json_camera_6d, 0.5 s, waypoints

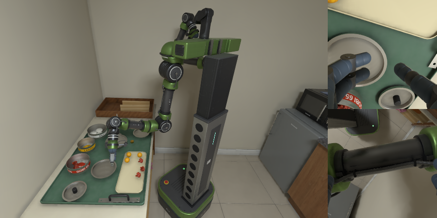R 231 -492 1306, -3 88 48, -66 -37 65, 126, tips 0 -75 146, 12 74 147, -12 74 147. L -313 318 967, -13 92 37, 23 39 -89, 31, tips 0 24 145, 12 -23 147, -12 -24 147. Base. Camera 1697, 3 -88 -48
{"right": {"position": [0.231, -0.492, 1.306], "rotation": [-0.750, 0.295, -0.591, -0.660, -0.374, 0.651], "gripper": 0.126, "thumb": [0.000, -0.075, 0.146], "index": [0.012, 0.074, 0.147], "middle": [-0.012, 0.074, 0.147]}, "left": {"position": [-0.313, 0.318, 0.967], "rotation": [0.964, 0.031, 0.265, 0.233, 0.388, -0.892], "gripper": 0.031, "thumb": [0.000, 0.024, 0.145], "index": [0.012, -0.023, 0.147], "middle": [-0.012, -0.024, 0.147]}, "base": [0.000, 0.000, 0.000]}

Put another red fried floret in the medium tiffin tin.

{"right": {"position": [0.231, -0.492, 1.306], "rotation": [-0.750, 0.294, -0.592, -0.660, -0.375, 0.651], "gripper": 0.126, "thumb": [0.000, -0.075, 0.146], "index": [0.012, 0.074, 0.147], "middle": [-0.012, 0.074, 0.147]}, "left": {"position": [-0.162, 0.358, 0.972], "rotation": [0.697, -0.321, 0.641, 0.716, 0.261, -0.648], "gripper": 0.031, "thumb": [0.000, 0.024, 0.145], "index": [0.012, -0.023, 0.147], "middle": [-0.012, -0.024, 0.147]}, "base": [0.000, 0.000, 0.000]}
